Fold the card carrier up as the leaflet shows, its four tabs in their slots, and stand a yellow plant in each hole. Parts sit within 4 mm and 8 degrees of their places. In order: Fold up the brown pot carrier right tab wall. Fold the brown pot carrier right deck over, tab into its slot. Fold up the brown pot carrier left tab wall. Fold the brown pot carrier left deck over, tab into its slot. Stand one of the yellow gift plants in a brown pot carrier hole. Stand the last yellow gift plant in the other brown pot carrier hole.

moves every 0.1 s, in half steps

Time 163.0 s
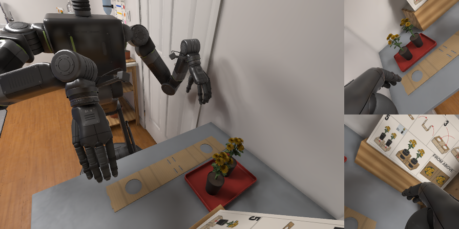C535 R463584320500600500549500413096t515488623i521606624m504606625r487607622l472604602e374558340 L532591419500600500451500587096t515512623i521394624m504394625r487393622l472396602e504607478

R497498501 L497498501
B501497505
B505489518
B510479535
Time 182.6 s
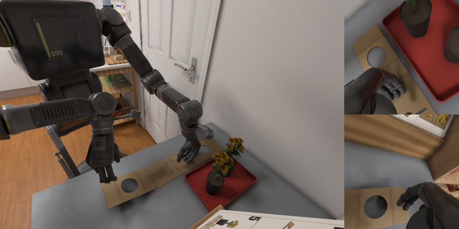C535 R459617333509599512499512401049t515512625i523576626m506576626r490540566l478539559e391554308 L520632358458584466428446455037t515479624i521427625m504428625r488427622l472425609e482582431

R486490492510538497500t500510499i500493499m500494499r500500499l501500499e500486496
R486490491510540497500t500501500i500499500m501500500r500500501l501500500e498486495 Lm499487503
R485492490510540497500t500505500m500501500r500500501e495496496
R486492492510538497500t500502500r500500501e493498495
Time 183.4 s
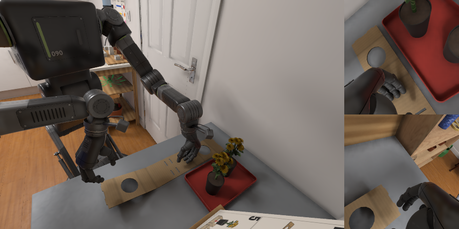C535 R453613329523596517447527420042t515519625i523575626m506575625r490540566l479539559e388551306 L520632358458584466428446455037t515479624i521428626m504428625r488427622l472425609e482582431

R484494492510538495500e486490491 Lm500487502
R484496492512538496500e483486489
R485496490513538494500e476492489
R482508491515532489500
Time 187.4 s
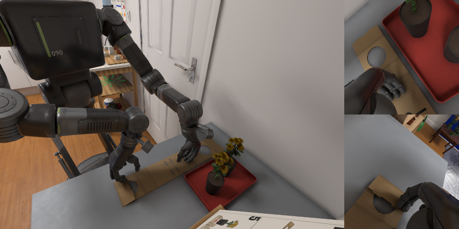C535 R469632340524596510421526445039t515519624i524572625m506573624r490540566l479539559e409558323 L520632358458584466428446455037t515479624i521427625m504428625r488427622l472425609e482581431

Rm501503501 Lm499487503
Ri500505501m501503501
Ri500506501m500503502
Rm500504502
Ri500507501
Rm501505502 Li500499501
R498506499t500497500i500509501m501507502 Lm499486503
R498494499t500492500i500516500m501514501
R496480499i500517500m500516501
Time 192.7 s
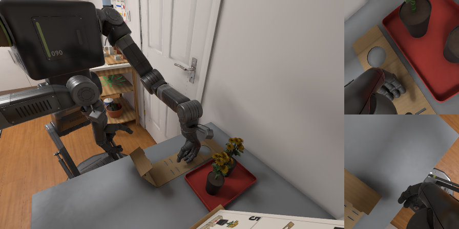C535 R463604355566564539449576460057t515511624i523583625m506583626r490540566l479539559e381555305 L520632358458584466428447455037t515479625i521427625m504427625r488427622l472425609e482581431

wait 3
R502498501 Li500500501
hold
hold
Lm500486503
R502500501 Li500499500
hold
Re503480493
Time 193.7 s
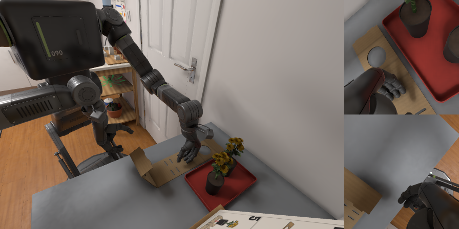C535 R463605355565564540449576460057t515511624i523583625m506583626r490540566l479539559e381555305 L520632358458584466428447455036t515479625i521428626m504427626r488427622l472425609e482581431

Re508456486 Li500499499m500486502
Re513440483
Re516434487
Re519430490 Li500500501
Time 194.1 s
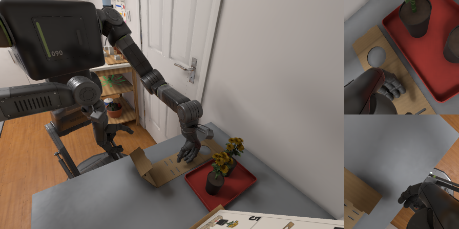C535 R463605355566564539449576460057t515511624i523583625m506583626r490540566l479539559e384545302 L520632358458584466428447455037t515479625i521427625m504428625r488427622l472425609e482582431

Re520426493 Li500500501
Re522428498 Lm499486503
R496500509506500502500t500505500i500495500m500495500e517442500
R485506528519502507500t500510500i500490500m500490500e504478500 Li500499500
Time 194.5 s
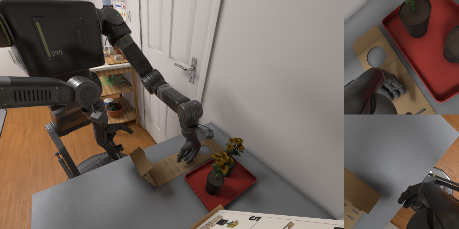C535 R463605356565564541448577463053t515513624i523581625m506580626r490540566l479539559e388531302 L520632358458584466428447455036t515479625i521428626m504427625r488427622l472425609e482581431

R470512555534502511500t500504500i500498500m500498499r500500499e489512496
R457512578547504516500t501516498i500493499m500493498r500500498l500500499e482540497
R450506592557508520500t500501500i500497500m500496500r500500499l500500501e474550496
R447498598562512522500t500503500m500496500l500500501e471554497
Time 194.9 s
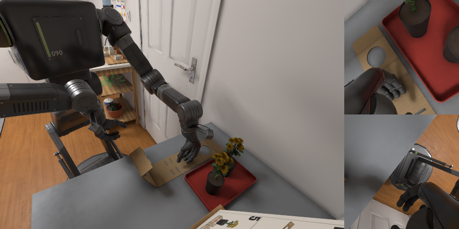C535 R454607372561554558438578492035t515523624i523573625m506573625r490540565l479539559e385537301 L520632358458584466428447455036t515479625i521428626m504427625r488427622l472425609e482581431

R449490594562514524500m500500501r500500501l500500501
R453482589563514526500t501516497i499493499m500494498r500500499l500500498 Lm500486504
R458474582562516528500t500499500i500499500m501500500r500500501l500500499
R462468576561516530500t500506499i500496499m500496499r500501500
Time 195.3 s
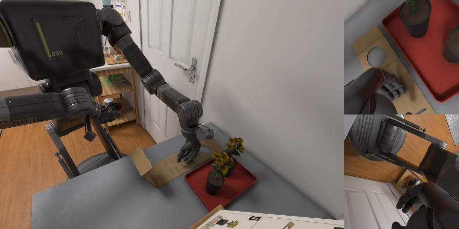C535 R445602390559538571426561530027t516528623i523570625m506570624r490540566l479539559e379548301 L520632358458584466428447455036t515479625i521428626m504427626r488427622l472425609e482582431

R465462570559518529500t499493501i501502500m500502501r500500501l500500501 Lm500486503
R471458559558518533500i501501501
R475456553557518535500t500495501
R483456545557518537500
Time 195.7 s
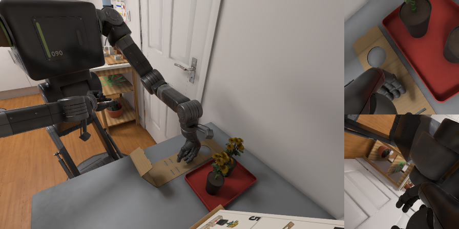C535 R439593402562523575422525557033t515523624i524571626m506571625r490540566l478539560e372559304 L520632358458584466428447455036t515479625i521427626m504427626r488427622l472425609e482582431

R487456540556518539500
R492454531553516540500
R496454526553514542500
R499458519552512543500
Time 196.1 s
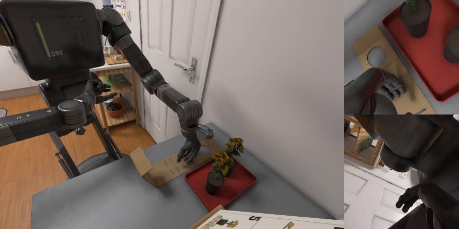C535 R438584408565513575428480566034t515522624i524571626m506571625r490540566l478539560e366569308 L520632358458584466428447455036t515479625i521427626m504427626r488427622l472425609e482582431

R502460516554510544500
R506462511554510544500
R510462506551508545500
R513466501551504545500
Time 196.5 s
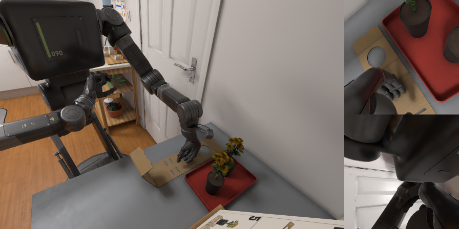C535 R439577410567508574443442558034t515522624i524571626m506571625r490540566l478539560e361578314 L520632358458584466428447455037t515479625i521427626m504427626r488427622l472425609e482582431

R517468496554502544500
R518470492554500542500
R521470489557500541500e486534537 Lm500487502
R525474484558498539500e488534538
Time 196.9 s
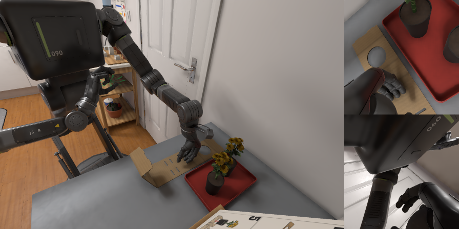C535 R442570408565500576466411530034t515522624i524571626m506571625r490540566l478539560e358585321 L520632358458584466428447455037t515479625i521427626m504427626r488427622l472425609e482582431

R528478478558498537500
R530480473559496536500
R531482469561496532500
R536488462561498530500
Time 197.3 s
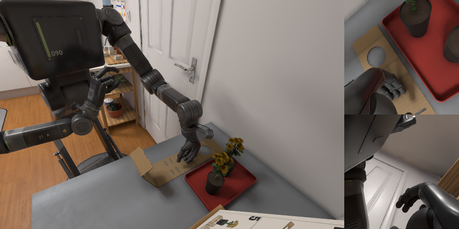C535 R449565402565483574492402484034t515522624i524571626m506571625r490540566l478539560e356592330 L520632358458584466428447455036t515479625i521428626m504427625r488427622l472425609e482582431

R538494457562498528500
R538500452563500524500 Lm499487503
R540506447566502523500
R541514443567504521500
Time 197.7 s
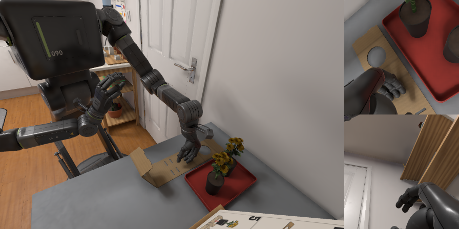C535 R456565391569464562508418443034t515522624i524571626m506571625r490540566l478539560e355599341 L520632358458584466428447455036t515479625i521428626m504427625r488427622l472425609e482582431

R541524439567508521500
R538534435566510519500
R537544433566514517500
R534554434564516516500e502520572 Li501500499
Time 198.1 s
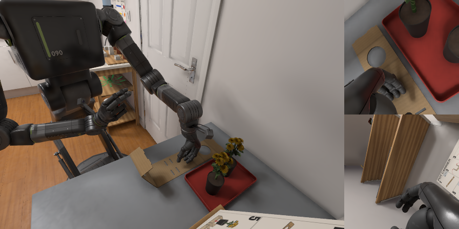C535 R464572377578450537511453412034t515522624i524571626m506571625r490540566l478539560e354604354 L520632358458584466428447455036t515479625i521428626m504427625r488427622l472425609e482582431

R529564436564520516500e505516566
R523576436564524518500e506512569
R516586442562526517500 Li500500501
R507594447559530518500
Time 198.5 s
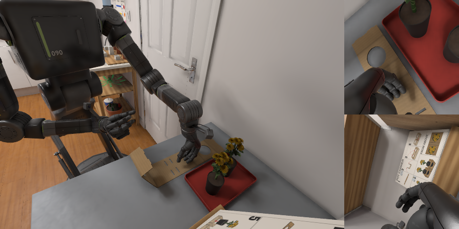C535 R468588364587450501499496400034t515522624i524571626m506571625r490540566l478539560e355607368 L520632358458584466428446455036t515479625i522427625m504427625r488427622l472425609e482581431

R500598455555530519500
R493600463552532520500 Li499500500
R487598472549530519500e513500554
R485586483540528518500e517500522
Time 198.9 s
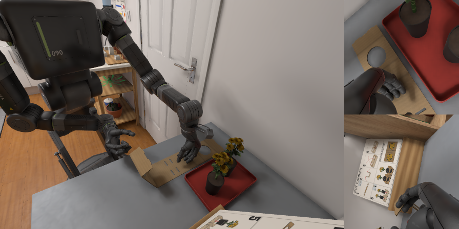C535 R467609356589467468477528407034t515522624i524571626m506571625r490540566l478539560e357607383 L520632358458584466428446456036t515479625i521428626m504427625r488427622l472425609e482581431

R487562489529520513500e516500498 Lm499488504
R494530493516510508500e510500497
hold
hold
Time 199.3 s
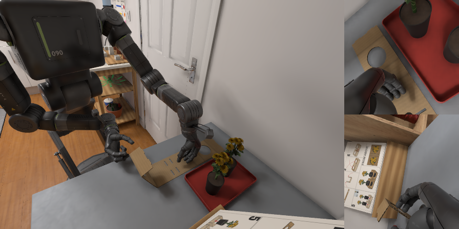C535 R465615354588475460470536412034t515522624i524571626m506571625r490540566l478539560e359607383 L520632358458584466428447455036t515479625i521428626m504428626r488427622l472425609e482582431

hold
R500500500 Lm500487503
R501500498
R512504481
R524508460 Lm499486502
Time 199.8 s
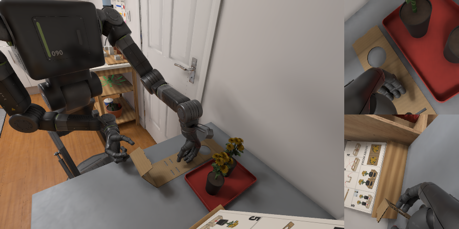C535 R466615354588475460470536412034t515522624i524571626m506571625r490540566l478539560e359607382 L520632358458584466428447455036t515479625i521428626m504428626r488427622l472425609e482582431

R532508450
R531504454
R523500464
R516498474
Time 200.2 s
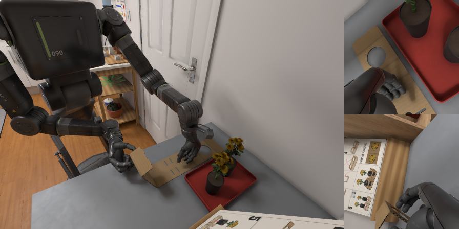C535 R472616345588475460470536412034t515522624i524571626m506571625r490540566l478539560e364607378 L520632358458584466428446455036t515479625i521428625m504428625r488427622l472425609e482582431

R510498485
hold
R501500498
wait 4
R499500497
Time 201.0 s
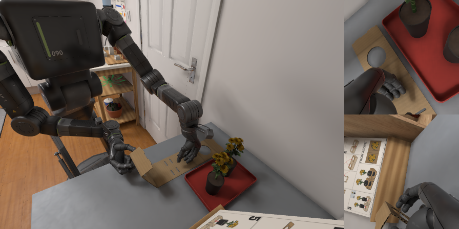C535 R473616343588475460470536412034t515522624i524571626m506571625r490540566l478539560e365607378 L520632358458584466428446455036t515479625i521428625m504428625r488427622l472425609e482582431

hold
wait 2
Rt500505500i500494499m500496500 Lm500486503
Ri500493499
Rt500505500m500496500
